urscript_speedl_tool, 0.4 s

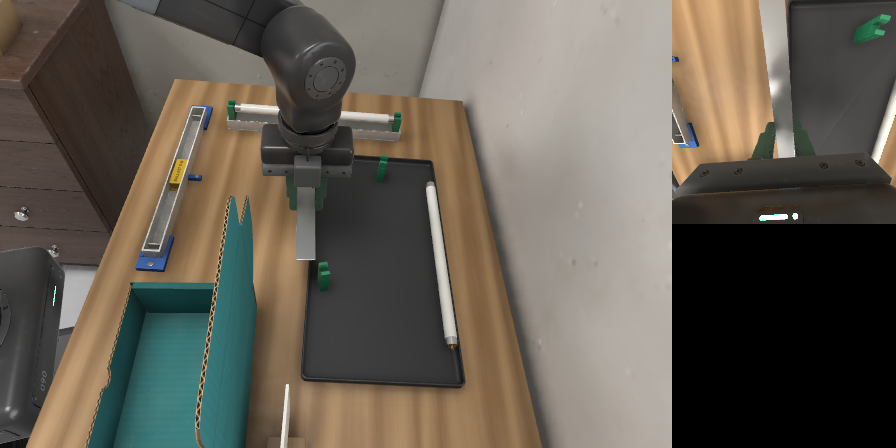R -8 483 398, 0 100 0, 100 0 4, 25. Camera 567, 6 80 59, 100 -7 0

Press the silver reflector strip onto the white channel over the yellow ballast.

speedl(in_tool([0.091, -0.211, 0.004, 0.00, 0.00, 0.13]), a=5)
rq_move(223)
